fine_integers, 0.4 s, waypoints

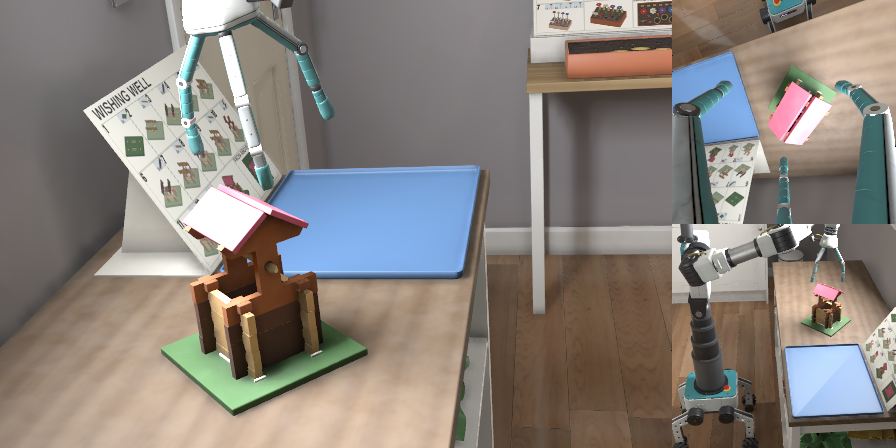R 608 -22 1072, -12 -14 -98, 70 69 -19, 170, tips 0 -92 199, 79 45 200, -79 46 199. Base. Camera 315 948 1383, 20 -90 -38, -98 -18 -10
60843,-2211,107219,-11775,-28370,2761,17006,0,-9166,19921,7908,4538,19978,-7933,4551,19943,0,0,0

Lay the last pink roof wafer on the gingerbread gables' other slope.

53267,-4654,111746,-11773,-28321,2792,16980,0,-9162,19925,7901,4528,19986,-7927,4542,19951,-1,-15,2
